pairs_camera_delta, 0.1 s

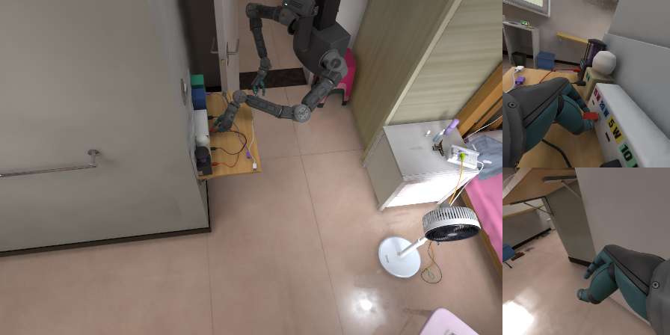R 65 -504 2380, 31 92 25, -91 36 -22, 14, tips 15 27 124, 15 68 126, 6 43 74, -10 40 66. L -201 -209 1859, -75 44 50, -16 -85 50, 6, tips 16 -31 124, 16 -60 125, 7 -45 63, -10 -43 56. Base. Camera 2357, 1 -50 -87

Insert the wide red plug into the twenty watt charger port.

R: position x=-1 y=+0 z=+0 grip=+1 thumb thumb_x=+0 thumb_y=-1 thumb_z=+0 index index_x=-1 index_y=+0 index_z=+0 middle middle_x=+0 middle_y=+0 middle_z=+0 ring ring_x=+0 ring_y=+0 ring_z=+0 | L: position x=-3 y=-1 z=-1 grip=-6 thumb thumb_x=+2 thumb_y=-13 thumb_z=-4 index index_x=+2 index_y=+13 index_z=-5 middle middle_x=+0 middle_y=+0 middle_z=-1 ring ring_x=+0 ring_y=+0 ring_z=+0 | base forward=+0 left=+0 turn_left=+0.0
